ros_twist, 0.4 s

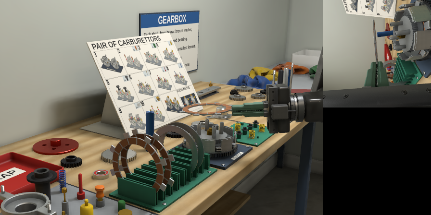R 405 -303 125, 97 -22 -9, -8 5 -100, 2. Base. Camera 713 662 394, -13 -96 -26, -99 13 1

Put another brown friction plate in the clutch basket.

twist: {linear: {x: -0.020, y: -0.024, z: -0.050}, angular: {x: -0.06, y: -0.01, z: -0.18}}
gripper: {position: 0.000}
cmd_vel: {linear: {x: 0.000, y: 0.000}, angular: {z: 0.000}}
